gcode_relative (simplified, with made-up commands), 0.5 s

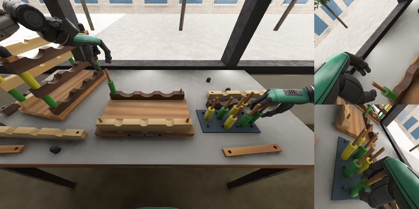R 501 -428 829, 8 16 -98, 43 88 18, 19, tips 15 29 124, 24 63 125, 7 63 125, -10 40 63, -21 39 57. L 643 221 977, 16 -10 -98, -88 43 -19, 40, tips 15 -19 124, 23 -74 125, 6 -75 126, -10 -41 66, -22 -39 59. Base. Head 0 30. Camera 201 0 1185, 70 0 -71, 0 -100 0

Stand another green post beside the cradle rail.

T1 G91 G1 X-0.4 Y-0.1 Z10.6 A0.0 B0.0 C0.0 S4.2
T1 M100 (index) -0.2 -1.1 -0.5
T1 M100 (middle) -0.5 -1.4 -0.8
T1 M100 (ring) 0.1 -0.1 -2.8
T1 M100 (little) -0.5 0.3 -2.5
T2 G91 G1 X0.0 Y0.0 Z0.0 A0.0 B0.0 C0.0 S39.9
